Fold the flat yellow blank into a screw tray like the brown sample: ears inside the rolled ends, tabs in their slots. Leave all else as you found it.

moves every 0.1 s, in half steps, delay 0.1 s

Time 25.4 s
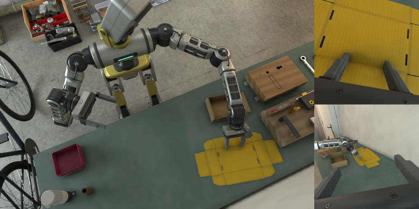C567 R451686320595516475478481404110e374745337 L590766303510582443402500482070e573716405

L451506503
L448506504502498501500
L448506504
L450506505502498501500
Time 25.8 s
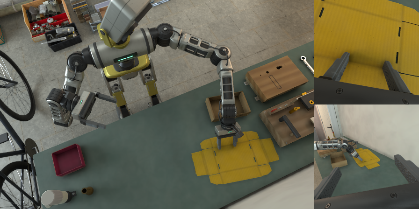C567 R451686320595516475478481404110e374745337 L580766304511582443402500481070e573715407

L450506505502498501500
L448506504502498501500
L448506504
L448506504502498501500
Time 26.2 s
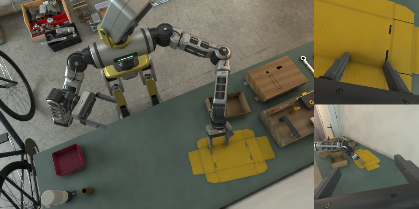C567 R451686320595516475478481404110e374745337 L570766304512581443402500480070e573715407

L449508507
L448508506
L448508506503498499500
L448508506
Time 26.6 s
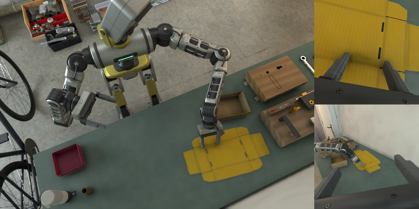C567 R451686320595516475478481404110e374745337 L560766305512581443402500478070e573716406

L449508507
L469508505502500501500
L487508502
hold
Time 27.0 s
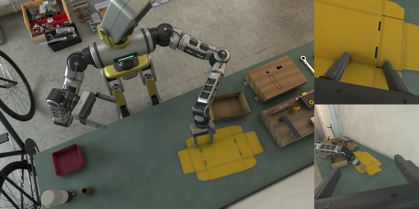C567 R451686320595516475478481404110e374745337 L552766306513581443403500477070e572717404

hold
L510494503
L527480507504498501500
L565476513508494502500e511476518
L594482520514494502500
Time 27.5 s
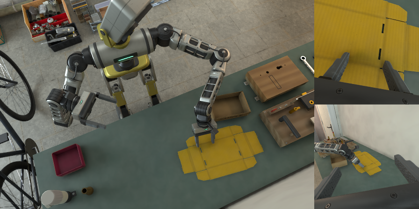C567 R451686320595516475478481404110e374745337 L556764307513583445403500476070e572716405

L608494524516496503500
L605504527513498504500
L585512523510500503500
L562518518506500502500
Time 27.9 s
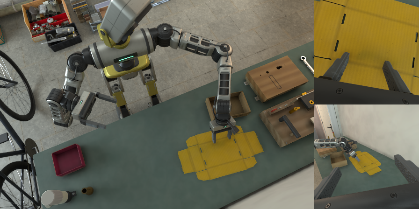C567 R451686320595516475478481404110e374745337 L578763313512588454404500474070e575712409

L531520508
L512518502
L494512500
L484508499
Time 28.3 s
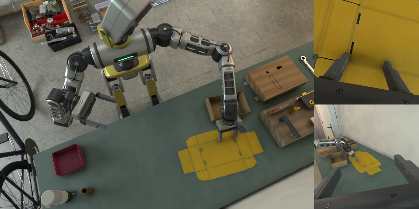C567 R451686320595516475478481404110e374745337 L584766314512589455403500474070e575713411

L468508496
L452508491
L441508487500498500500
L433508485498498499500
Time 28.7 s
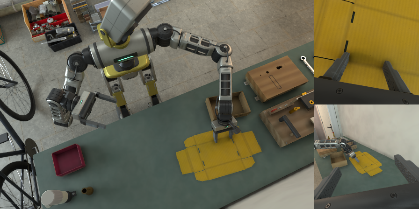C567 R451686320595516475478481404110e374745337 L577766313513588455404500474070e575714410

L431508486
L431508486500500500500
L430508488500500500500e490498474
L430508488498500499500
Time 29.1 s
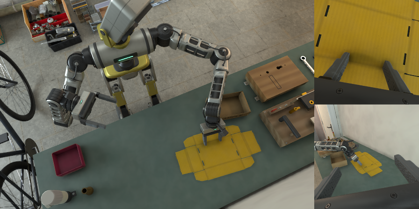C567 R451686320595516475478481404110e374745337 L562766309513588454404500473070e573715406

L432508491498498499500
L432508491
L431508492500500500500
L429508492500500500500
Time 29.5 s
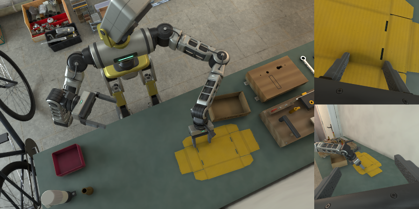C567 R451686320595516475478481404110e374745337 L549766307514587452404500472070e571715400

L429508492501500498500
L429508492499500497500
L429508492
L428508494498498499500
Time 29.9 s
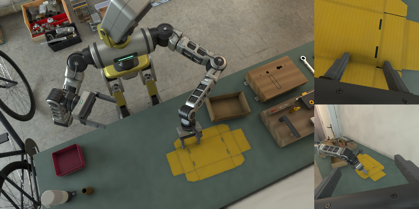C567 R451686320595516475478481404110e374745337 L535766305515586450404500471069e567716393

L430508494
L430508496e472502464
L430508496500500500500e468504462
L434508498498500499500e467504464
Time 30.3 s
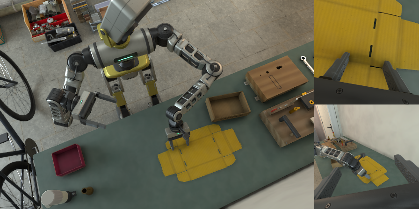C567 R451686320595516475478481404110e374745337 L521766304516585450404500470070e561717386

L448508500498500499500
L464508501498500499500
L481508500
hold
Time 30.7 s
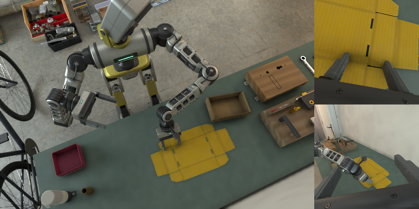C567 R451686320595516475478481404110e374745337 L512766303517583447405500470069e556718381

hold
hold
L505496504
L520484509
L552478515498496499500
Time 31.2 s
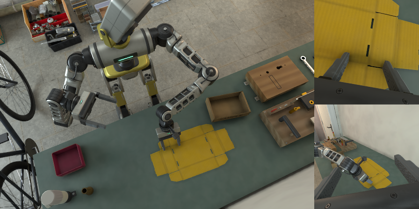C567 R451686320595516475478481404110e374745337 L512766304517584448405501470070e556717380

L581480524498494499500
L596490529498494499500
L599496532
L596504533
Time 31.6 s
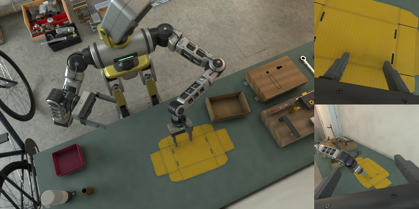C567 R451686320595516475478481404110e374745337 L529762309519583448406500467070e565715390

L593508532502500501500
L570514525e524492550
L546514515502498501500
L523516507
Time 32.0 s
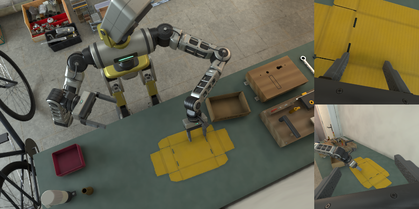C567 R451686320595516475478481404110e374745337 L546764315518584448406500467070e573714405

L508518502
L493514502
L479510500
L461510496
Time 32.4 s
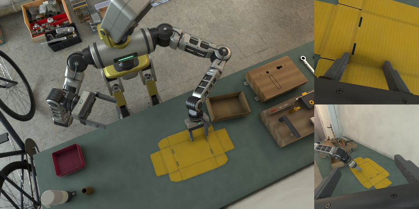C567 R451686320595516475478481404110e374745337 L547766316519583448406500466070e573715406

L447510494
L433510491
L426510489
L423508490
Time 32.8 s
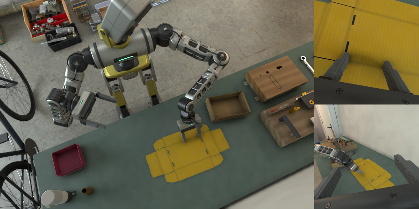C567 R451686320595516475478481404110e374745337 L536766314519583448406500466070e570716400

L423508492
L423508492500502500500e464506449
L423508492e463504450
L423508492e458506449
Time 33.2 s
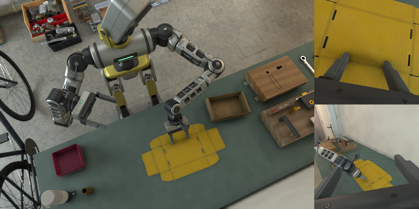C567 R451686320595516475478481404110e374745337 L521766312519583447406500466070e564718391

L425508493
L424510494502500501500
L425510497
L427510500
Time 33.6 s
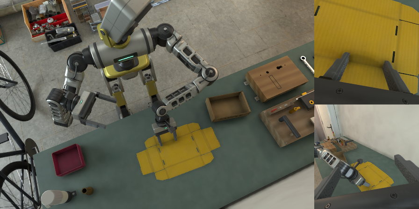C567 R451686320595516475478481404110e374745337 L506766310519583447406500466070e556719381

L426510501
L428510502502500501500
L429510505
L431510505
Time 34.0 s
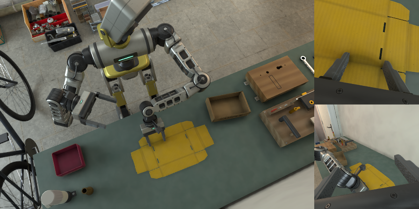C567 R451686320595516475478481404110e374745337 L491766309519582447406500466069e546721373

L432510508
L436510511501500498500
L437510513
L440510516
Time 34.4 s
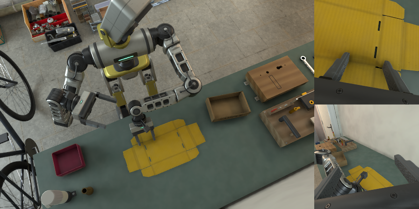C567 R451686320595516475478481404110e374745337 L478766311520582446406500465069e536722367

L444510518
L449510521
L454510525e466500489
L457510528e472488489
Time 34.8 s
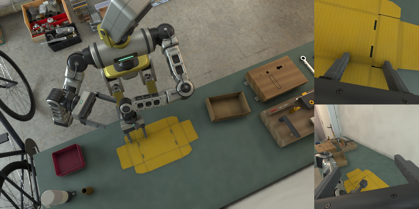C567 R451686320595516475478481404110e374745337 L468766314520582446406500466069e527723364

L463510530502502501500e472484489
L472510529e482486492
L482510524502500501500e489498496
hold
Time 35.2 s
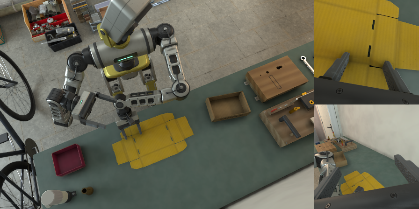C567 R451686320595516475478481404110e374745337 L461766319520581445406500466070e522719361

hold
hold
hold
Re464484507
Re429468517
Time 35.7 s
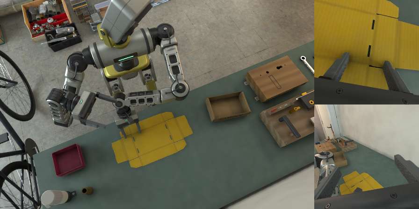C567 R451686320595516475478481404110e374745337 L461766320520581445406500466070e521720361

Re417456522
Re421450525
Re426446527
Re432442529
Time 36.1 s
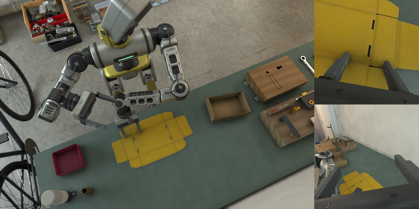C567 R451686320595516475478481404110e358737341 L461766320520581445406500466070e521720361

Re440440529
Re447438529
R500500500e455440528
Re462444528
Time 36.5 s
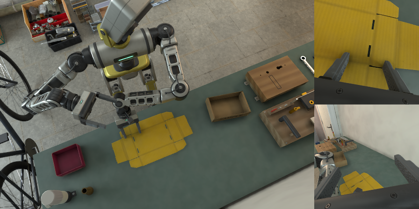C567 R451686320595516475478481404110e345724347 L461766320520581445406500466070e521720361

Re471448524
Re476456522
Re484458518
Re487466515
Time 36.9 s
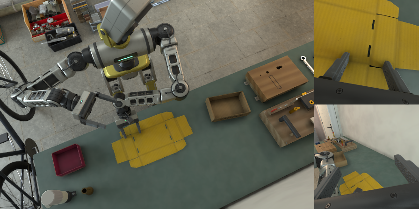C567 R451686320595516475478481404110e339713352 L461766320520581445406500466070e521720361

Re490474511
Re493478510 Le500502500
Re492480506
Re496484507
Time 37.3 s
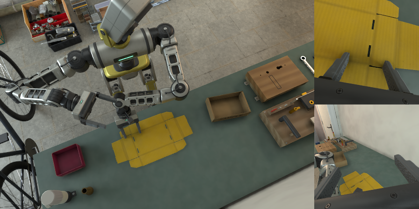C567 R451686320595516475478481404110e336707355 L461766320520581445406500466070e521719361

hold
hold
hold
hold
R500512500501498504488 L499492502
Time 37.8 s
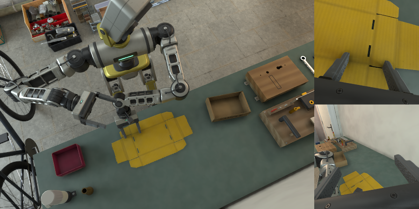C567 R451686320595516475478481404110e336705356 L461766320520581445406500466070e521719361

R499526504502494507464 L502476501502504501488
R501542509503490511500 L510470495500514500500
R502552513504488514478 L518478495500526500487
R506558514503486516500 L525486495500534500500
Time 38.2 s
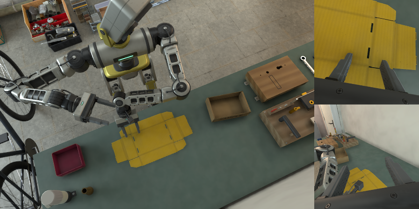C567 R451691321595521479483481403074e335705357 L461762320518582445405501470058e523717361

R508558515503486516481 L527492496500538500487
R510556516503488516500 L527494496500540500500
R512556516503488516485 L527494496500540500489
R513556517503488516500e511504480 L528496498500540500500
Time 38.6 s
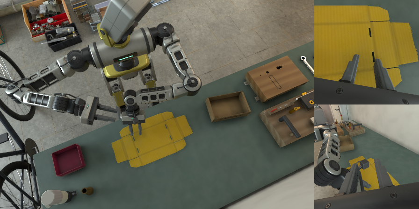C567 R453703324594532488494482402032e336707355 L467760319502582443400501497031e536714366

R514556515503488516491 L528498498502540501490
R515554518503488516500 L528498498502540501500
R517554518504488514494 L528496497500540500496
R517554518502488513500 L528498498500540500500
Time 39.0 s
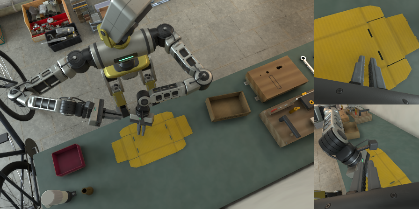C567 R456715328590543498505484401007e339709351 L473759319485582445403500526011e549713373

R517554518502490513500 L530498499500540500495
R519554519504490514500 L530500497500540500500
R521552519504490514500 L532500498500540500500
R525552519502490513500 L534500498500542500500
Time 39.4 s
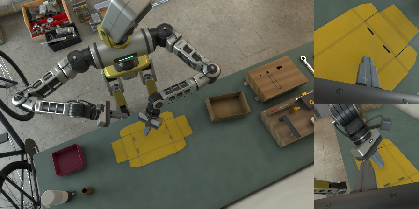C567 R460726332586551506514487402000e344712346 L479759318470582452415500553000e558712381

R527552521502490513500 L534500498500542500500
R531550522502490513500 L536502499500540500500
R534550524503490511500 L536504499500540500500
R538550527503490511500 L538502500500542500500
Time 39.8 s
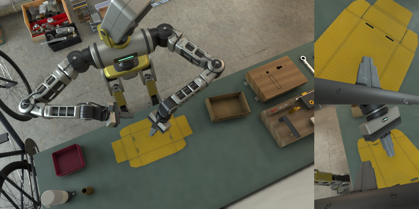C567 R465737336580559513523491403000e351716339 L486759318457582463434500575000e563712387

R538550525503490511500 L537504502500540500500
R542548526503490511500 L531504502498532499500
R543548529503492511500 L523502501498524499500
R545548529503492511500 L513500500500514500500
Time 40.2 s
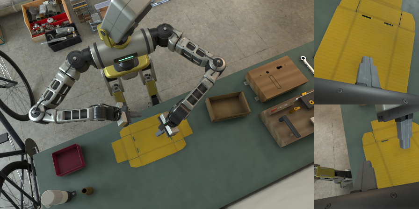C567 R474748342573565520531495405000e362721332 L494760318448582476457500590000e565714390

R544546527503492511500
R537536522501494509500
R528524517501496504500e537506489
R514512509e521496494
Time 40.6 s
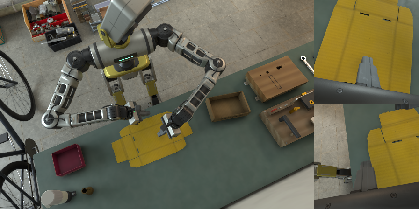C567 R483757348567570526536500407000e375725327 L496760318446582479463500593000e565714390

Re507496498
R501500498500500500500
hold
R500500500
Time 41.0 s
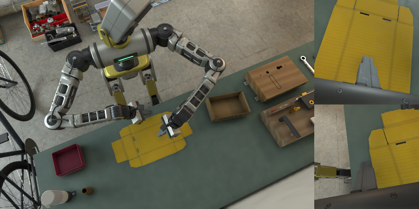C567 R485759349566571526537500407000e377725326 L495760318447582479463500593000e565714390

R499504502 L499504502
R498522506 L499524502
R497538510 L499546504
R496538505 L499546502
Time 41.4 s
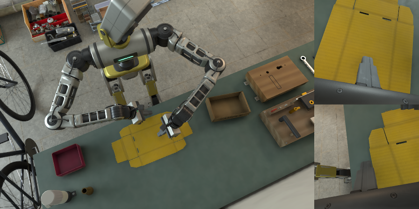C567 R485761349566571526537500407000e377726327 L495762318447582479463500593000e565715390

R500526500 L499530502
R502514492 L500522500501500498500
R505506485
R509506480
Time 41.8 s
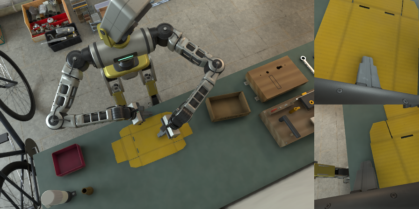C567 R484766350566570526537500407000e376728328 L495766319446581478463501593000e564717391

R510504474
R510504476
R508502482
R507492483
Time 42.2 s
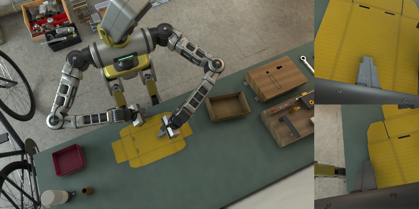C567 R485766348565570528538501407000e377728327 L495766318447581477463501593000e564717391

R507482483 L499522504
R507474485
R507472483
R508472482
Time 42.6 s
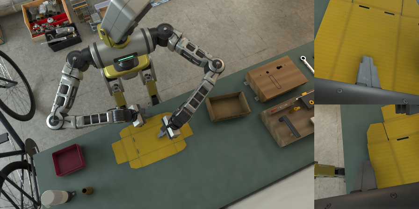C567 R485764347565571528538501407000e378727327 L495766318447581477462502593000e564718391

R509470480497502495500
R510472476
R509478480499502496500
R499496504498502499500
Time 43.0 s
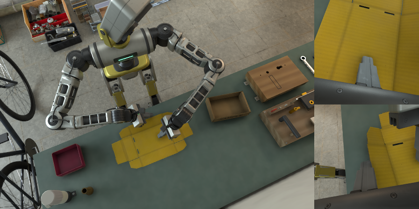C567 R486759345566570528538501407000e378725326 L495766318447581477462502593000e564717391

R490518526
R490540526497502501500
R496550513
R499534502
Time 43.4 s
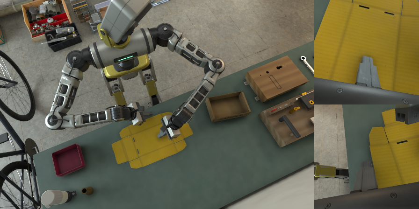C567 R485762348566571526537500407000e377726327 L495766318447581477462502593000e565717391

R500512500
hold
hold
R504500489
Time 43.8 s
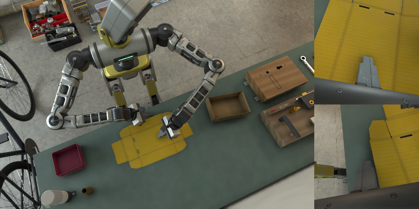C567 R485766349566571526537500407000e377729328 L495766318447581477462502593000e564717391

R507498479500498500500
R507490477
R507480485
R508474482
